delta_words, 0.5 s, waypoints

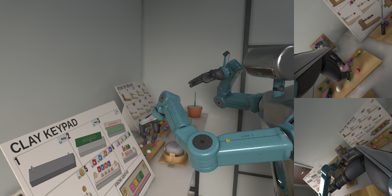R 256 96 1011, -55 11 -83, -75 39 54, 96, tips 15 -12 123, 21 106 124, 4 106 125. L 9 358 925, 4 100 7, 89 0 -45, 8, tips 15 -30 124, 15 -63 125, 6 -44 68. Camera 408, 0 18 98, 100 0 0

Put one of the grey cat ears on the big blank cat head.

R right 0 tipaway 0 L right 12 up 5 near 64 cw 32 close 8t500495499i500504499m500500500
